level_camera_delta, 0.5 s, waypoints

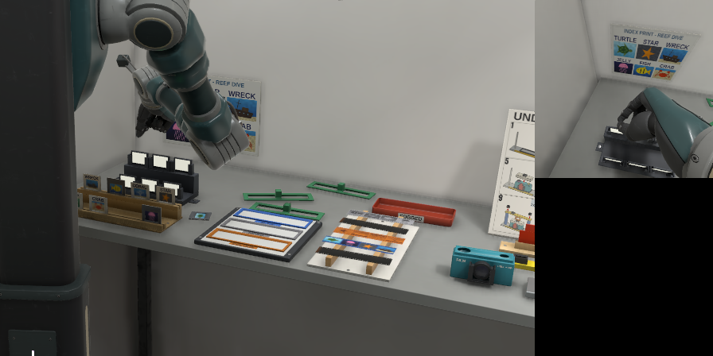R -295 501 1860, -46 86 24, 49 2 87, 0, tips 14 40 123, 17 52 125, 6 44 68, -10 42 60, -22 40 55. Base. Camera 651, 1 31 95, 100 -4 0

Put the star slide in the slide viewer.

R574535331503500509508t501490501i498512500m500500506r500499505l500500504 B500500500
